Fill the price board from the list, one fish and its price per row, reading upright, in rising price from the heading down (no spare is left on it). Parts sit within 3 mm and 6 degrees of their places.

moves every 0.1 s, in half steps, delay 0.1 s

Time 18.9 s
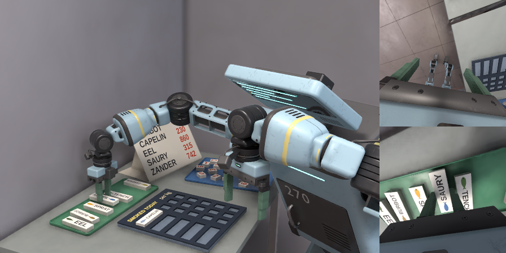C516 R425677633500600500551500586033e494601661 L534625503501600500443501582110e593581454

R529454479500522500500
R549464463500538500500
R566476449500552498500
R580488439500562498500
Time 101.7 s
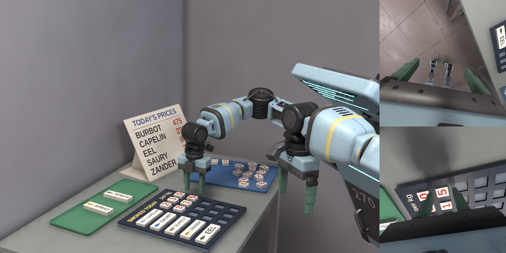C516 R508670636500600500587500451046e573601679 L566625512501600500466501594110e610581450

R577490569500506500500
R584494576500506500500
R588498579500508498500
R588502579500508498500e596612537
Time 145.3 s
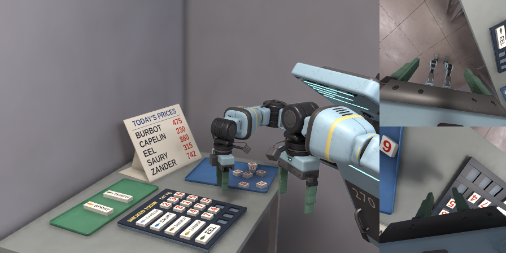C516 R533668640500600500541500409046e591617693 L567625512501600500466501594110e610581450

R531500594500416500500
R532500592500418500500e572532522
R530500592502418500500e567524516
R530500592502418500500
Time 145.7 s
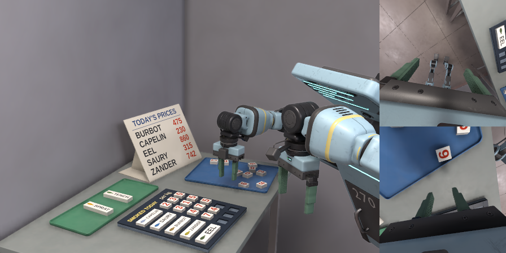C516 R540668660500600499586500450046e608625698 L566625512501600500466501594110e610581450

R530502592502418500500
R532506592502418500500
R530510590500418500500e554504504
R530516588500418500500e552490504
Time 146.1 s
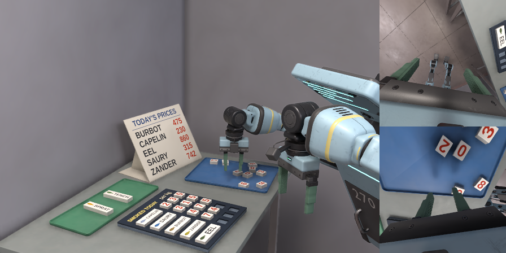C516 R547669680500600500600500509046e621629699 L566625512501600500466501594110e610581450

R527518582502426500500e546498501
R520520567502440500500e532504500
R515518546502456500500e520500500
R509514529502472500500
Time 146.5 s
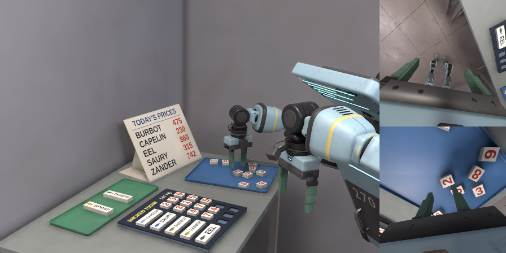C516 R552673697500600500583500556046e628629700 L567625512501600500466501594110e610581450

R504508515500486500500
R502502504
hold
hold
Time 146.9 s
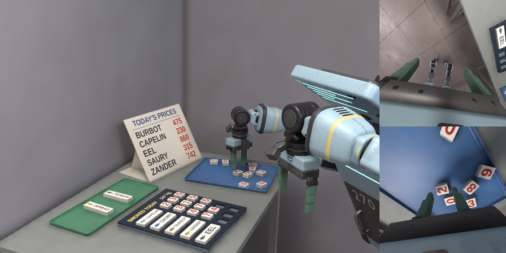C516 R554674700500600500577500563046e629629700 L566625512500600500466501594110e610582450

hold
hold
R498512500
R498524500
R498526500
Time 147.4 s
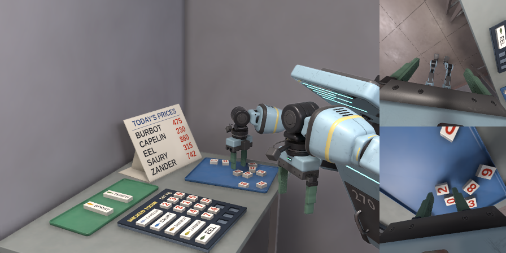C516 R553676700500600500577500563046e629629699 L567625512501600500466501594110e610582450

R500522500
R500514500
R500508500
hold
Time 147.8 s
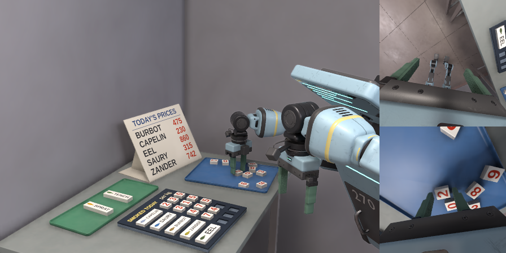C516 R553680699500600500577500563046e629629699 L566625512501600500466501594110e610582450

hold
R500500500500500500481
hold
hold
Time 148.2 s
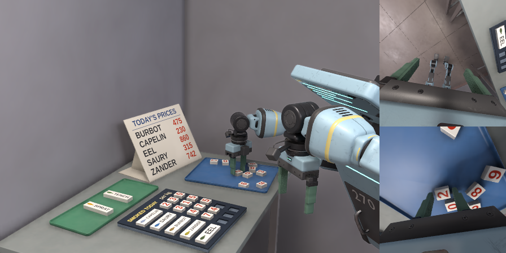C516 R553680699500600500577500563038e629629699 L566625512501600500466501594110e610582450

hold
hold
hold
R500482500
R498462498
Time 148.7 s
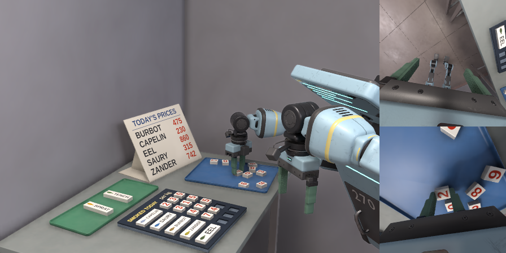C516 R553679700500600500577500563033e629629699 L566625512501600500466501594110e610582450

R496452483500506500500
R490454465500514500500
R483466442500526500500
R475478421500534500500
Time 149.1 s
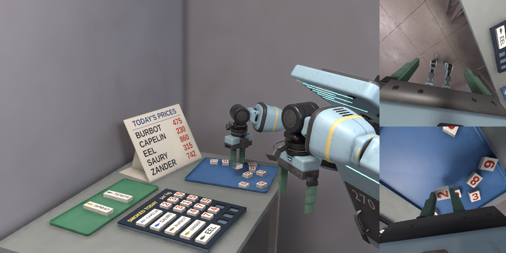C516 R551670692500600500584500554033e626629700 L567625512501600499466501594110e610582450

R469488404500542500500
R468494392500546500500e438480497
R467496387498548500500e432474494
R467500387498550500500
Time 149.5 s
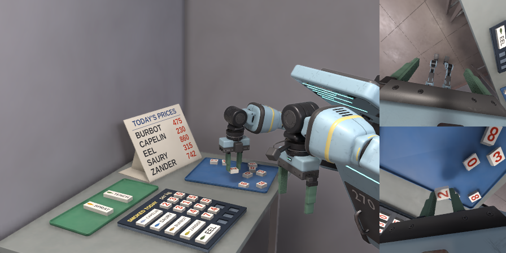C516 R544668669500600501597500524033e613625699 L566625512501600499466501594110e610581450

R465500387498550500500
R465500389500548500500
R467504387500550500500
R467508389498550500500
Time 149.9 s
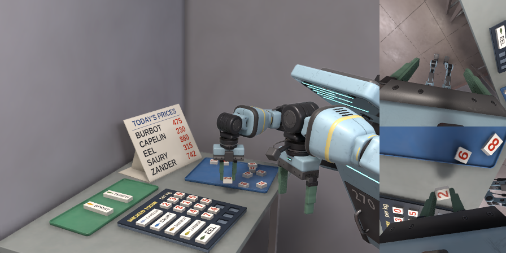C516 R536668645500600501599500487033e594619694 L566625512501600499466501594110e610581450

R468512398498546500500
R472518408498540500500
R478520427500532502500e442490463
R484518446500524502500e455498471
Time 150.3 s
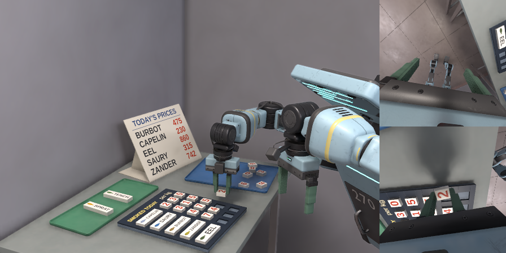C516 R530672625500600501591500458033e577614684 L566625512501600500466501594110e610582450

R490514467498516500500
R494508483498508500500
R497504494
hold
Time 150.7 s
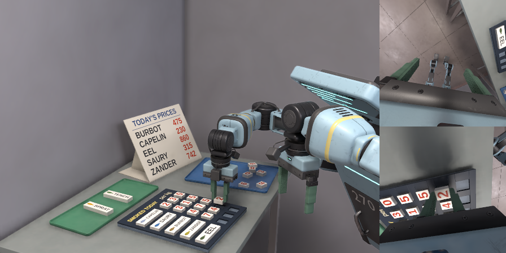C516 R528674620500600500587500451033e573614681 L566625512501600500466501594110e610582450

R500500500
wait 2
R500510500e498488498 Le500490500
R500518500
R500518498
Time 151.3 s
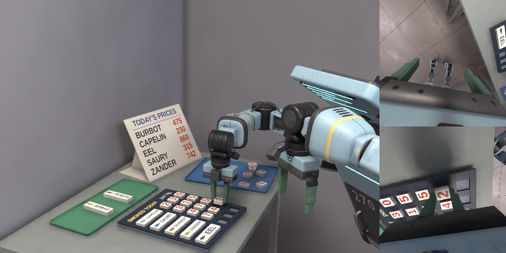C516 R528675620500600500587500452033e573612681 L567624512500600499466501594110e610580450

R502518500
R500510500
R500510500
R498506500
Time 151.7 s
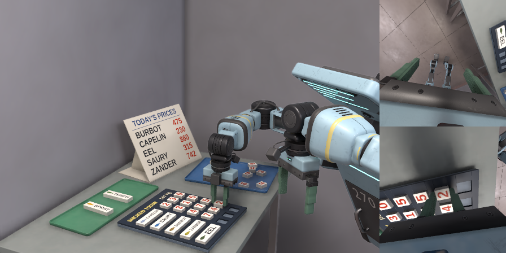C516 R528678620500600500587500452033e573613681 L567625512501600499466501594110e610581450

hold
R500502500
hold
R500502500500500500510
R500502500500500500507
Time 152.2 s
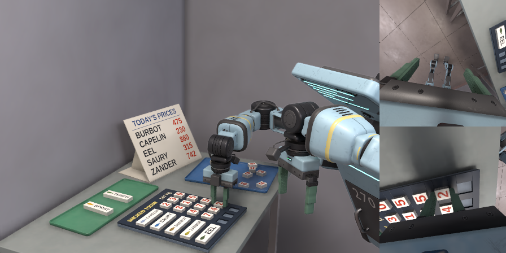C516 R528678620500600500587500451034e573613681 L567625512501600500466501594110e610581450

hold
hold
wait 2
R500484500
R502468502
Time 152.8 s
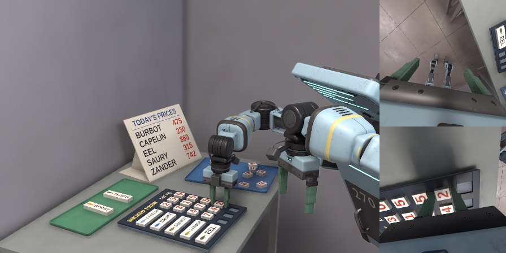C516 R528678620500600500587500451040e573613681 L566625512501600500466501594110e610581450

R511460511500502500500
R523460525500504500500
R537468543500508500500
R552480558500512500500
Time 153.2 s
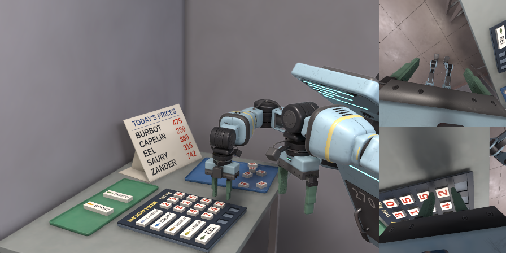C516 R532670623500600500586500450040e579612686 L566625512501600500466501594110e610581450

R564490572500514500500
R573494581502516500500
R575498583502516500500
R575500581500516498500
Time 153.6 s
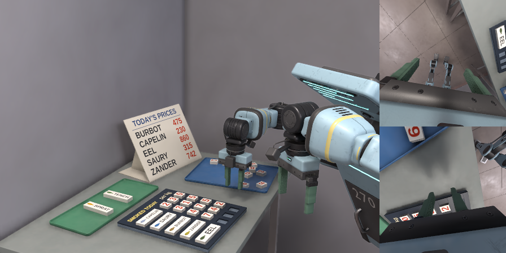C516 R546668639499600500580501440040e601621696 L566625512501600500466501594110e610581450

R575504583500516498500e620546522
R573508583500516500500e622540510
R570514577500514500500
R561518567500514498500
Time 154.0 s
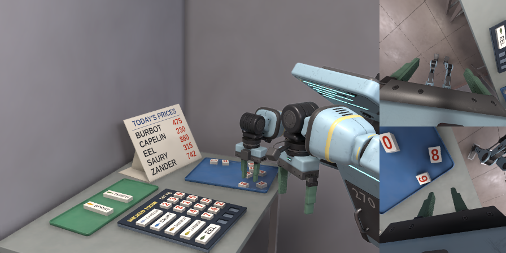C516 R563669657499600500572500431040e628631699 L566625512501600500466501594110e610581450

R548520552502510498500
R536520538502508500500
R521516527
R512510516500502498500
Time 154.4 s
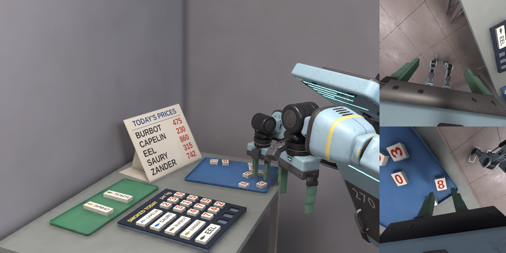C516 R573673668499600500567501426040e642635697 L566625512501600500466501594110e610581450

R505506507500502498500
hold
hold
hold
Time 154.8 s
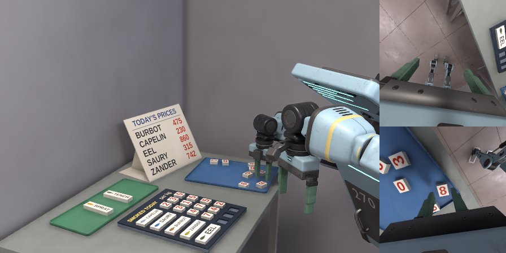C516 R574674669500600500566500425040e643636697 L566625512501600500466501594110e610581450

hold
R498512498
R496524498
R496526500
R500522500
